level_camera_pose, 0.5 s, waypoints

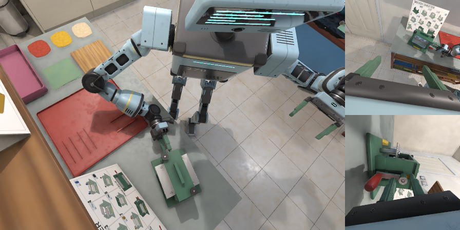R 49 858 197, 38 -1 -92, 35 -93 15, 38. L 564 595 242, -58 62 -52, -68 -1 74, 110. Base. Camera 947, 8 91 40, 100 -9 0
R512714299538499408535407515038 L641649310442562448432499574110 B500500500

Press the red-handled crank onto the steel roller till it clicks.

R509711308538499408534407515069
